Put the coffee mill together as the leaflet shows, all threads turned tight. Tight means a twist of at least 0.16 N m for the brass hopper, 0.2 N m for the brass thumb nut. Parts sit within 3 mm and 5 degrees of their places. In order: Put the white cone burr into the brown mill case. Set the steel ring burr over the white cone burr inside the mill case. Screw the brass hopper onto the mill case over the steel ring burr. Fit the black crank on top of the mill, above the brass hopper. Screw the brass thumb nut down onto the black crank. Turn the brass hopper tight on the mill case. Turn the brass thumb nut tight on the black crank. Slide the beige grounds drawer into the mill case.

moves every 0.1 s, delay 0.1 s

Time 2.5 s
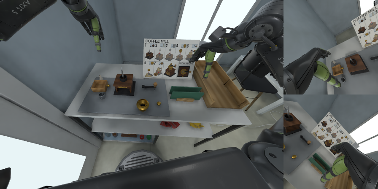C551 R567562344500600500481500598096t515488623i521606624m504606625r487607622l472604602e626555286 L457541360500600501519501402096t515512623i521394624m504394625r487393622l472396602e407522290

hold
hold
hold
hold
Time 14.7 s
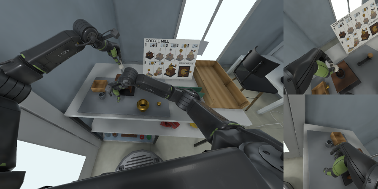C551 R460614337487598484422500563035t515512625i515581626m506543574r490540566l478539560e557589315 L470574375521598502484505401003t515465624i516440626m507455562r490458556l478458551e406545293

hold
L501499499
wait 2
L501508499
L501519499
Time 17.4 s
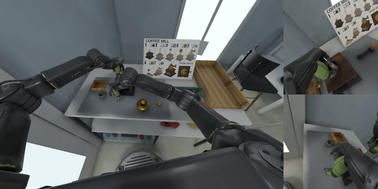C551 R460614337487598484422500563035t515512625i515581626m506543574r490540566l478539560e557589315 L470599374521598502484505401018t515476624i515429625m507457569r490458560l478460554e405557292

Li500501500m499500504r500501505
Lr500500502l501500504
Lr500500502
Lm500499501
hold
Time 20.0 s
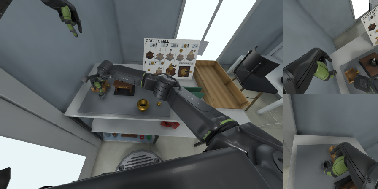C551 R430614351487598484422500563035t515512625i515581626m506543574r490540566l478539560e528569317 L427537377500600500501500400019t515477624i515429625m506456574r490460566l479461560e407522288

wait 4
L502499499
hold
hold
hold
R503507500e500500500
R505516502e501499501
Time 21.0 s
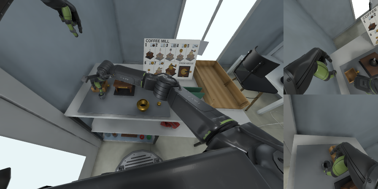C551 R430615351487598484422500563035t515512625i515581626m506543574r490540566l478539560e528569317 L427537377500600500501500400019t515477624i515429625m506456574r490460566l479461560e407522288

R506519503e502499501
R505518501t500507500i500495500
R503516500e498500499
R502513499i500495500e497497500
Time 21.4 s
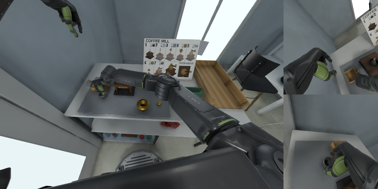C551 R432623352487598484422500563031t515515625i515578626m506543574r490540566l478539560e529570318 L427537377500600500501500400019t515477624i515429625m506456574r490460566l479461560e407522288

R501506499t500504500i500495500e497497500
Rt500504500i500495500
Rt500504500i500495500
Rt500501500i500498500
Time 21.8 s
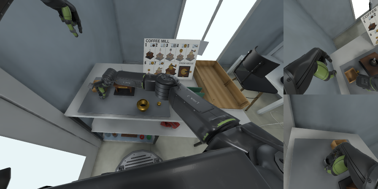C551 R432626352487598484422500563024t515520625i515574626m506543574r490540566l478539560e529569318 L427537377500600500501500400019t515477624i515429625m506456574r490460566l479461560e407522288

Rt500506499i500493499m500500499r500500499l501500499
Rt501511498i501489498m500500497r500500497l501500497
Rt501513497i502486497
Rm500500497r500500497l501500497
Rt501514497i501485497m500500497r500500497l501500497
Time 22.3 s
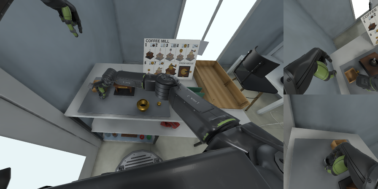C551 R432626352487598484422500563021t515521625i515572626m506543572r490540564l479539558e529569318 L427537377500600500501500400019t515477624i515429625m506456574r490460566l479461560e407522288

Rm500500497r500500497
R501497499i501486497m500500497r500500497l500500498
R501494499m500500497r500500497l500500498
R501489499
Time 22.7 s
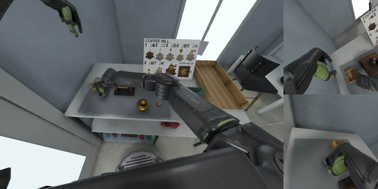C551 R432626352487598484422500563021t515521624i515572626m506543568r491540560l479539555e529569318 L427537377500600500501500400019t515477624i515429625m506456574r490460566l479461560e407522288

R503480500501501500500m500500497r499501498l500501498
R507472502500503500500
R514463506500506500500
R520457509500509500500m500501498r500501499l500501499
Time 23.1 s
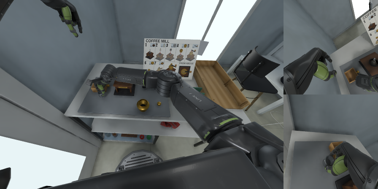C551 R433619353487598484424500565021t515521624i515572626m506543565r490540558l479540552e531564319 L427537377500600500501500400019t515477624i515429625m506456574r490460566l479461560e407522288

R523453511500510500500
R524452511500511500500
R524452511500511500500m500501499r500501499l500501499
R524452511500511500500
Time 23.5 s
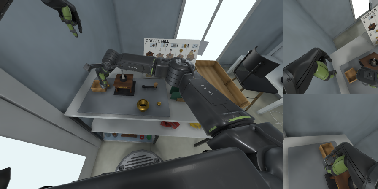C551 R442600358484598487434500575022t515521624i515572626m506544563r490541557l478541551e540553324 L427537377500600500501500400019t515477624i515429625m506456574r490460566l479461560e407522288

R524452511500511500500
R525453512499511500500
R529461514499511500500
R533472516500511500500
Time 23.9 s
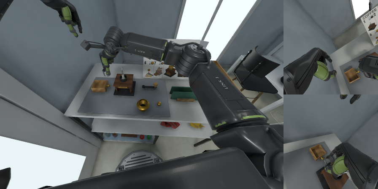C551 R452580363482598489448500585022t515521624i515572626m506545562r490542556l478542551e547542325 L427537377500600500501500400019t515477624i515429625m506456574r490460566l479461560e407523288

R536485517500510500500
R534495517500508500500
R524502512500506500500
R513506506500504500500
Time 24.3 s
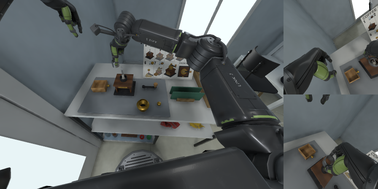C551 R466572371481598492461500592022t515521624i515572626m506545562r490542556l478542551e556538325 L427537377500600500501500400019t515477624i515429625m506456574r490460566l479461560e406523288

R506504501
hold
hold
hold
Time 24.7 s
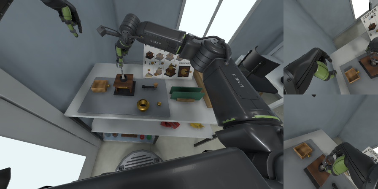C551 R469574373480598492465500593022t515521624i515572626m506545562r490542556l478542551e559539325 L427537377500600500501500400019t515477624i515429625m506456574r490460566l479461560e406523288

hold
R503506502501500500500
R505514504
R504524503
R502531500
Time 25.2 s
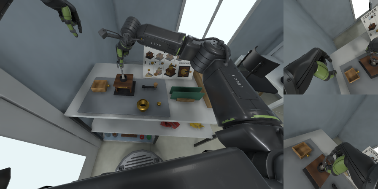C551 R470577374480598493464499593022t515521624i515572626m506545562r490542556l478542551e560540325 L427537377500600500501500400019t515477624i515429625m506456574r490460566l479461560e406523288

R501534499
R501532499
R501524499
R501515499
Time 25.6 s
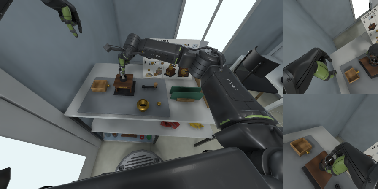C551 R470592374480598493464499593022t515521624i515572626m506545562r490542556l478542551e561548325 L427537377500600500501500400019t515477624i515429625m506456574r490460566l479461560e406523288

R501506499
R501501499
hold
hold
hold
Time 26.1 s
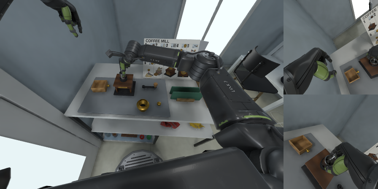C551 R470596374480598493464499593022t515521624i515572626m506545562r490542556l478542551e561550325 L427537377500600500501500400019t515477624i515429625m506456574r490460566l479461560e406522288

R501499499
R501501499
R501503499501500500500
R501504500
R501504499
R501503499
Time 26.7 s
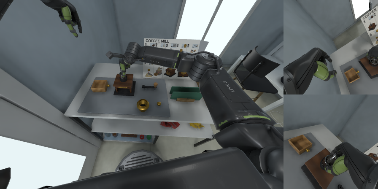C551 R470598375480598494464499593022t515521624i515572626m506545562r490542556l478542551e561551325 L427537377500600500501500400019t515477624i515429625m506456574r490460566l479461560e406523288

R501503499
R501503499
R501503499
R501503499
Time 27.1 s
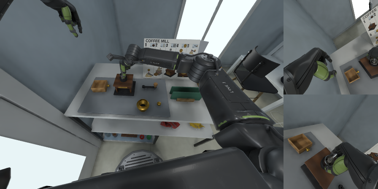C551 R470600375481598494464499593022t515521624i515572626m506545562r490542556l478542551e561552325 L427537377500600500501500400019t515477624i515429625m506456574r490460566l479461560e406523288

R501503499
R501503499
R501502499
hold
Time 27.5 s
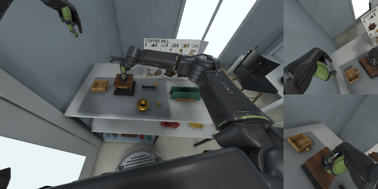C551 R470602375480598494464499593022t515521624i515572626m506545562r490542556l478542551e561553325 L427537377500600500501500400019t515477624i515429625m506456574r490460566l479461560e406523288

hold
Rt500507499i501493499
Rt499500500i500499500
Rt500498500i500502500
Rt500496500i500504500
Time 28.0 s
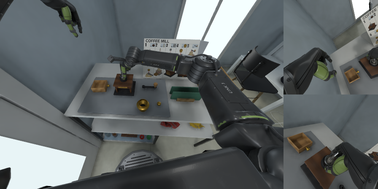C551 R470602375480598494464499593024t515520625i515572626m506545562r490542556l478542551e561553325 L427537377500600500501500400019t515477624i515429625m506456574r490460566l479461560e406523288

Rt500490500i500511500m500499503r500499502l500499501
Rt500489500m500499506r500499506l501497503
Rt500495500i500506500r500499505l500499504
Ri500501500m500500506l500499503
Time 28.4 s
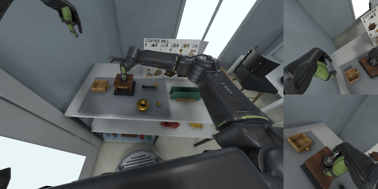C551 R470602375480598494464499593038t515510625i515583626m506544567r490541560l478540553e561553325 L427537377500600500501500400019t515477624i515429625m506456574r490460566l479461560e406523288

Rm500500506r500500502l501499505
Rr500500502
Rm500500503r500500502l501500504
Rr500500502
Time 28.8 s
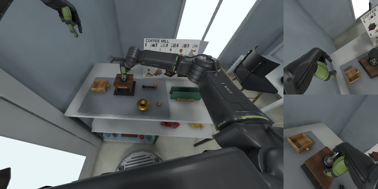C551 R470602375480598494464499593038t515511625i515583626m506544573r490541563l479539558e561553325 L427537377500600500501500400019t515477624i515429625m506456574r490460566l479461560e406523288

R501494499r500500502
R502485500r500500502
R506476500
R510470499500498499500
R518472496501495499500t500494500i500506500
